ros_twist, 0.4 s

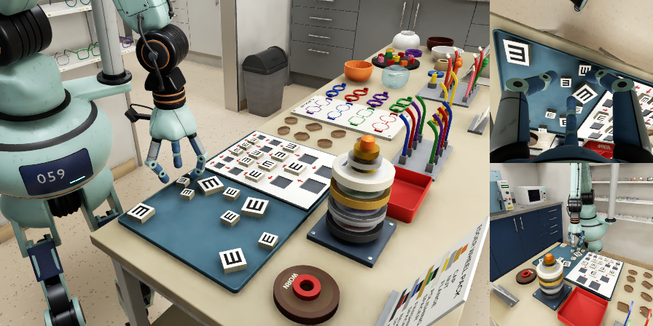R 279 201 61, 0 0 -100, -13 99 0, 50, tips 0 -33 147, 28 16 147, -29 17 147. Base. Camera 905 -59 485, -70 48 -52, 57 82 -2

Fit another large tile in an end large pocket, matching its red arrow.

twist: {linear: {x: 0.057, y: -0.195, z: -0.037}, angular: {x: 0.01, y: -0.01, z: -0.44}}
gripper: {position: 0.050}
thumb: {thumb_x: 0.000, thumb_y: 0.000, thumb_z: 0.000}
index: {index_x: 0.000, index_y: 0.000, index_z: 0.000}
middle: {middle_x: 0.000, middle_y: 0.000, middle_z: 0.000}
cmd_vel: {linear: {x: 0.000, y: 0.000}, angular: {z: 0.000}}
